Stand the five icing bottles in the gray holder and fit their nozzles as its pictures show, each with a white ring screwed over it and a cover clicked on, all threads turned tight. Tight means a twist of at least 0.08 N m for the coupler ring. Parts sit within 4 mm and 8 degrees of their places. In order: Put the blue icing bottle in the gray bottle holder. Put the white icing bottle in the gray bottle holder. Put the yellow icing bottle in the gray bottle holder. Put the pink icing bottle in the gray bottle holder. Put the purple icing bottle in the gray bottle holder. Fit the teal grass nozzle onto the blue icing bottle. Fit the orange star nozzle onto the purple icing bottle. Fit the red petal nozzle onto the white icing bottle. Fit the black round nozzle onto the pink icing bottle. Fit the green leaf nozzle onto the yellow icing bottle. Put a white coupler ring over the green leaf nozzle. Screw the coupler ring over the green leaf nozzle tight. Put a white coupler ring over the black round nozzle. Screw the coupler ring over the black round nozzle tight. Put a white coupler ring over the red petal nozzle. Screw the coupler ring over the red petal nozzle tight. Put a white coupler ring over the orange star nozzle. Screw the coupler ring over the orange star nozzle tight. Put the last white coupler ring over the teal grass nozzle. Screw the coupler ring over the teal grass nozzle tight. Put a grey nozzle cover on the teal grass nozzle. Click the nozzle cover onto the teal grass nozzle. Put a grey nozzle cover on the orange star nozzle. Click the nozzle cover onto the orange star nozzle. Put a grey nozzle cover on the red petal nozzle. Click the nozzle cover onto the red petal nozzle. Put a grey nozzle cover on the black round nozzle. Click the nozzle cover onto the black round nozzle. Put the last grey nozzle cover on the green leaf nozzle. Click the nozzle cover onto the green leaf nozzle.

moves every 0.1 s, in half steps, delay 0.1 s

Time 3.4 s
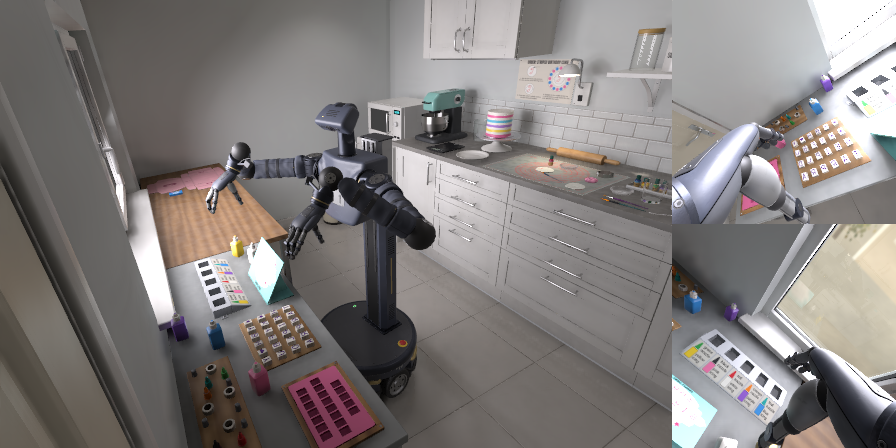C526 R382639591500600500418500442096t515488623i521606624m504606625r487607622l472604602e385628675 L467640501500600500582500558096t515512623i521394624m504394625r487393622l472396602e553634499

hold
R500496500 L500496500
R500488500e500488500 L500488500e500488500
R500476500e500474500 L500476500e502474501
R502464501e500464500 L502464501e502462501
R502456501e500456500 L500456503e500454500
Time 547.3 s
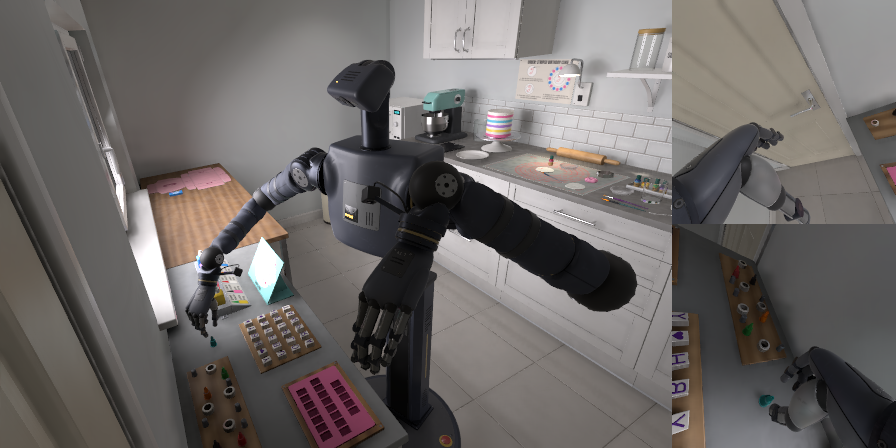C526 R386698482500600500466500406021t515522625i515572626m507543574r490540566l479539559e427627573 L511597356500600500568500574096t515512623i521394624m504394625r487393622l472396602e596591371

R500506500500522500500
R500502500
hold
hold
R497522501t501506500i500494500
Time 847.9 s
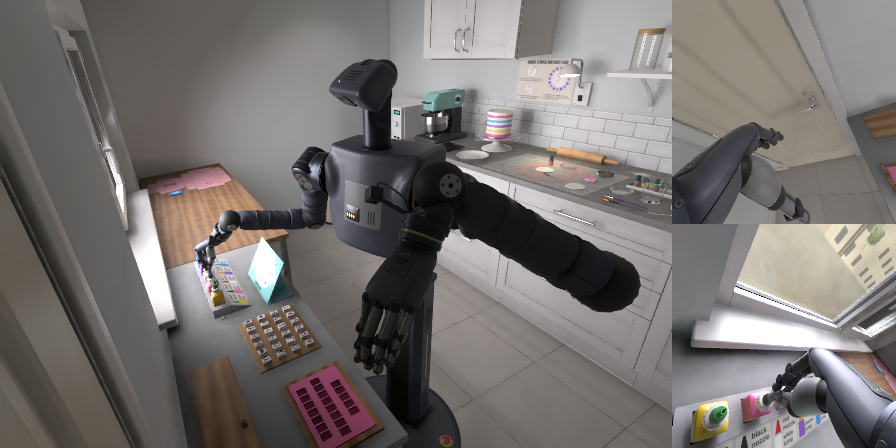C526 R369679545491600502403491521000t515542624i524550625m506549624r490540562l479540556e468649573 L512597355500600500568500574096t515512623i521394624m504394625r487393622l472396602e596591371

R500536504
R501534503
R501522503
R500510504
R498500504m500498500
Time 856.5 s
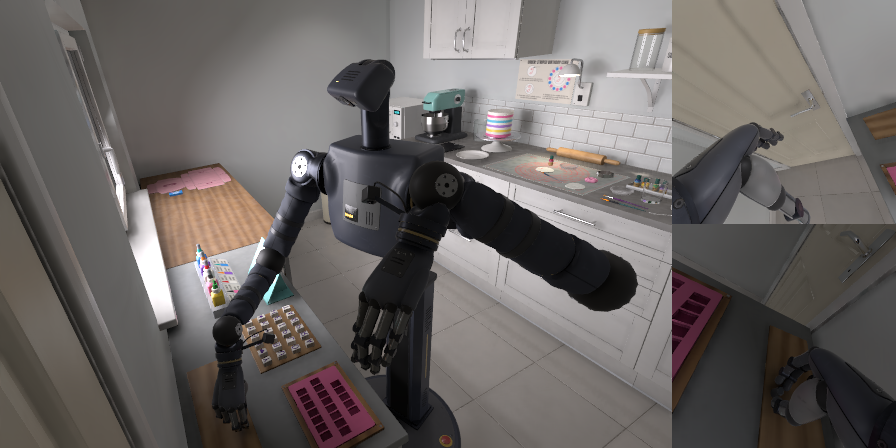C526 R427709408500600500511500401015t515532624i524562625m507560625r490540566l479539559e436656510 L511597355500600500568500574096t515512623i521394624m504394625r487393622l472396602e596591371

R499502502t500504500i500495500
Rt500504500i500495500
Rt500503499i499500500m500498499
Rt500506498i499500499m499497498r500500497l500500497
R500498500i499499499m499496498
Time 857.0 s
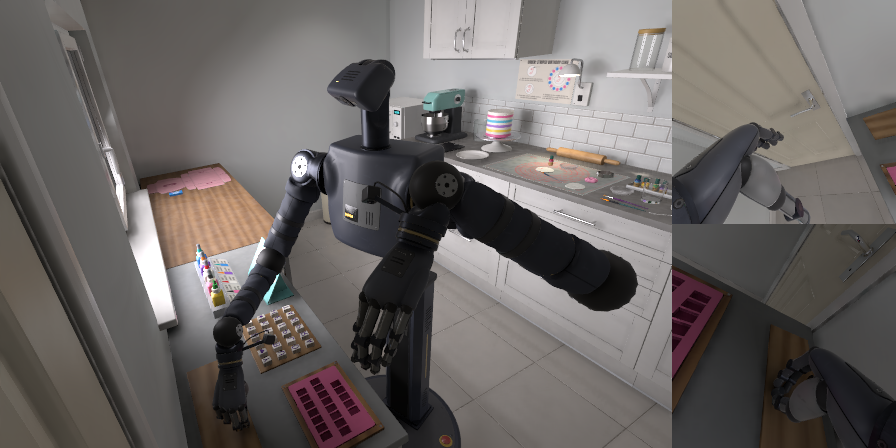C526 R427709408500600500511500401008t516535624i524558626m507557626r490540566l479539559e436657510 L511597356500600500568500574096t515512623i521394624m504394625r487393622l472396602e596591371

R499484502500508500500t500506498r500500497
R498470506500518500500t500506498i500496499m500495498r500500497l501501498
R491460526500526500500r500500497l501501498
R479454552500532500500t499507498l501501498e513512549
R470460574500534500500r500500497l500500498
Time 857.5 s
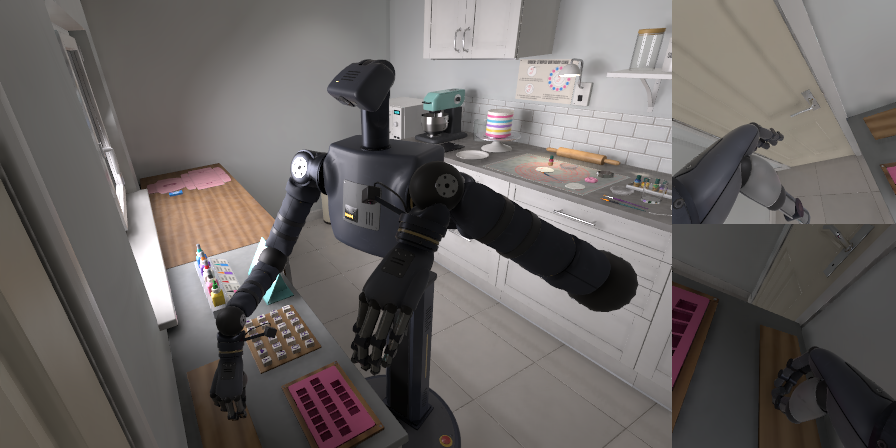C526 R425702412500600500496500400006t516536624i524558625m506556625r490540561l479540555e437658513 L511597355500600500568500574096t515512623i521394624m504394625r487393622l472396602e596591371

R464470587502534501500t500509497i499496499m500495498l500500498
R463476591502534501500t500510497r500501497l500500498
R463478591500534500500m500494498l500501498
R465478591500534500500
R465476591502534501500
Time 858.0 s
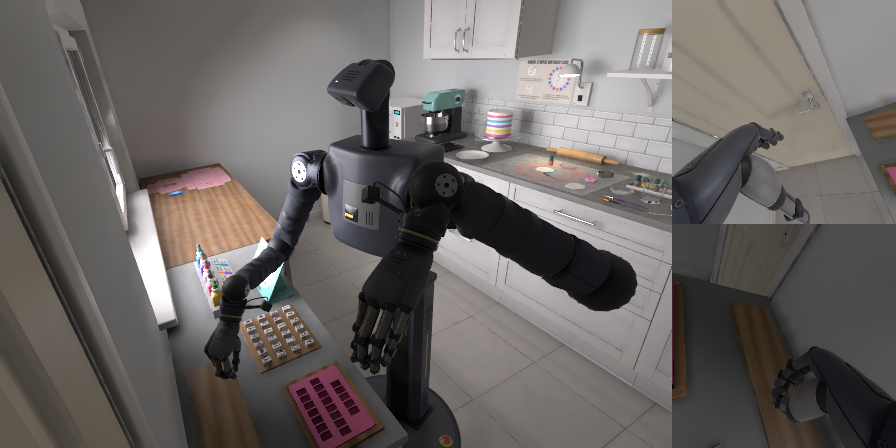C526 R415694437500600499463499407005t516536624i524558625m506556625r490541557l479541552e441659534 L511597356500600500568500574096t515512623i521394624m504394625r487393622l472396602e596591371

R463476591502534501500r499501499l500501499
R463478591501536498500
R464478593501536498500
R464478593502534501500r500502499
R463478591502534501500
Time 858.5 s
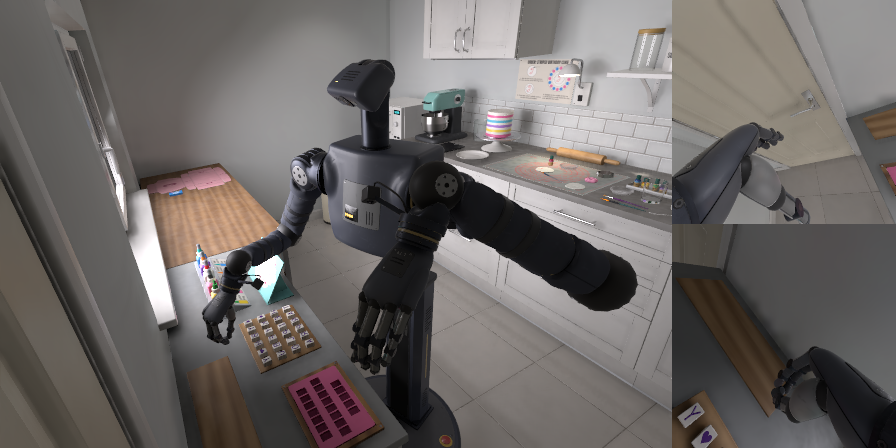C526 R405687462500600499434500425005t516536624i524558625m507556625r490541556l478542551e446655554 L511597356500600500568500574096t515512623i521394624m504394625r487393622l472396602e596591371

R463476591500534500500
R463476591500534500500
R463478591502534501500
R463478591502534501500
R463478591502534501500
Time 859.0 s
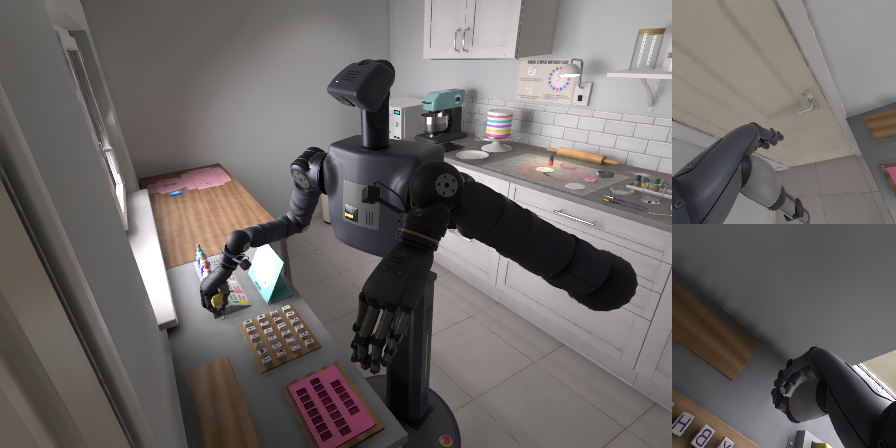C526 R395681488500600499413499450005t516536624i524558625m507556625r490543556l478542551e454649568 L511597356500600500568500574096t515512623i521394624m504394625r487393622l472396602e596591371

R465478591503536499500
R465478591501536498500
R462478592500534500500
R463478591502534501500
R468484584502534501500
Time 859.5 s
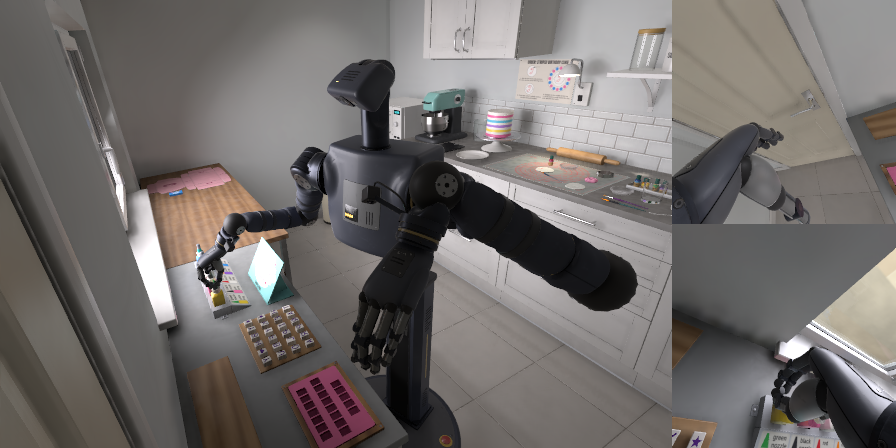C526 R384674513500600499402500481005t516536624i524558625m507556625r490543556l478542551e461646576 L511597356500600500568500574096t515512623i521394624m504394625r487393622l472396602e596591371

R470490574502534501500
R478502551502528501500
R487512529500520500500
R494510513500510500500
R498504504
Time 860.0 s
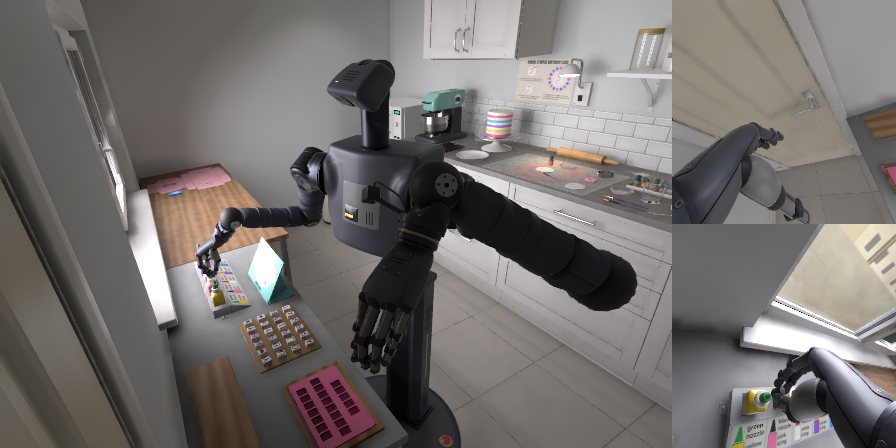C526 R379674528500600500400500506005t516536624i524558625m507556625r490543556l478542551e465646575 L511597356500600500568500574096t515512623i521394624m504394625r487393622l472396602e596591371

hold
hold
R503510499501500507500
R504520500503500514500
R504522500
R503520499500500504500
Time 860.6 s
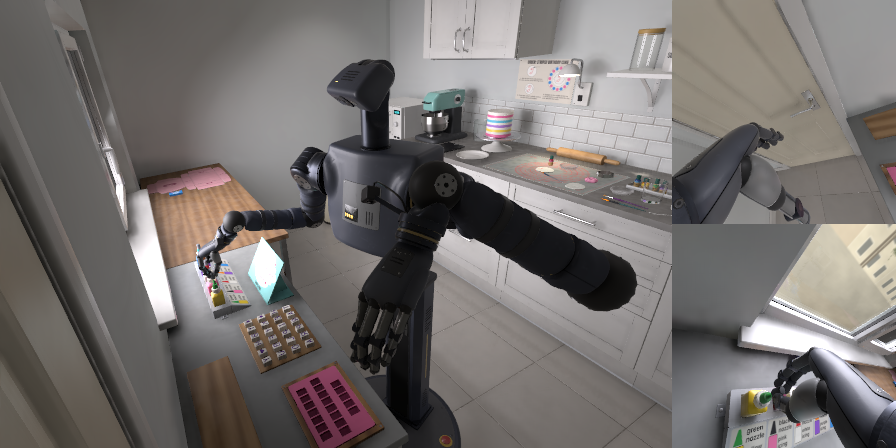C526 R379676529495600501400495507005t516536624i524558625m507556625r490543556l478542551e468648575 L511597356500600500568500574096t515512623i521394624m504394625r487393622l472396602e596591371

R500520500
R500518500
R500512500
R500506500
R500502500
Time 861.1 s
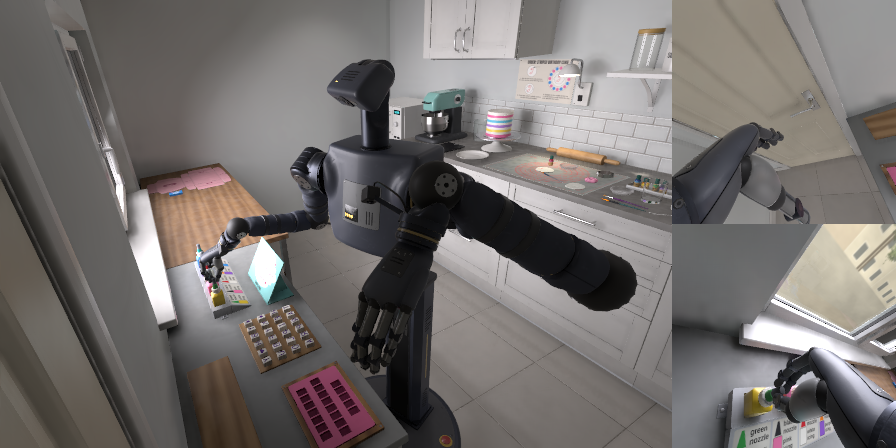C526 R379681528493600501401493507005t516536624i524558625m507556625r490543556l478542551e471649573 L511597356500600500568500574096t515512623i521394624m504394625r487393622l472396602e596591371

hold
hold
Rt500504498i500498499m500497498
R500500500500502500500t499500500i500499500m500499500
R500494500t500499500i500502500m500502500
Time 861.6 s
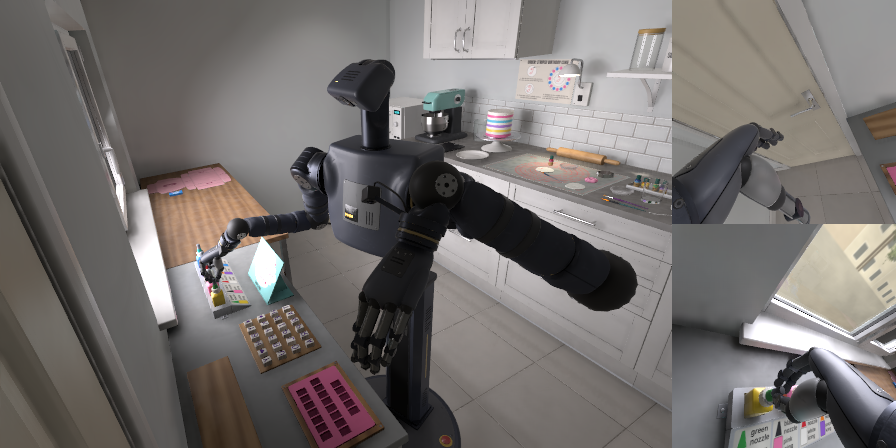C526 R379682528493600501401493507006t516536624i524558625m507556625r490543556l478542551e471649573 L511597356500600500568500574096t515512623i521394624m504394625r487393622l472396602e596591371

R500486500500498500500t500498500i500503500m500503500
R500478500t500498500i500504500m500503500
R500478500t500498500
R500486500t500499500i500501500m500504500r500499502l500499501
Rt500499500m500503500r500498504l500498503
